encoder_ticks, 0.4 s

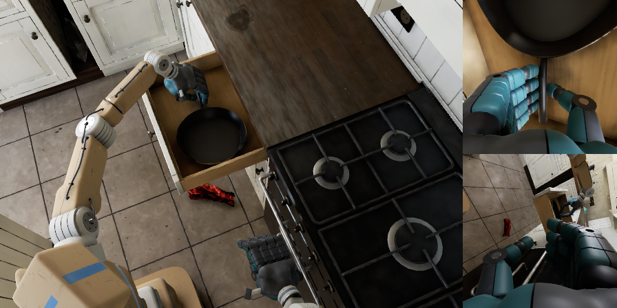R joints 42 9 100 80 -103 -22, 507 38 894, -14 88 -45, 37 47 80, 26, tips 0 -28 180, 43 24 184, 14 24 184, -14 24 184, -43 24 184. L joints 27 72 51 81 -75 -37, 563 728 767, 44 -8 -89, -89 10 -44, 14, tips 0 27 180, 43 -13 183, 14 -13 183, -14 -13 183, -43 -13 183. Torso joints 337. Camera 383 -204 2164, 13 41 -90, 92 -38 -4
2522,2153,3182,2961,879,1798,26,0,-28,180,43,24,184,14,24,184,-14,24,184,-43,24,184,2356,2863,2632,2972,1197,1630,14,0,27,180,43,-13,183,14,-13,183,-14,-13,183,-43,-13,183,337

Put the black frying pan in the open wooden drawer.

2522,2153,3182,2961,879,1799,26,0,-28,180,43,24,184,14,24,184,-14,24,184,-43,24,184,2327,2877,2685,2947,1225,1662,1,0,4,170,43,-2,179,14,-3,179,-14,-2,179,-43,-3,179,337
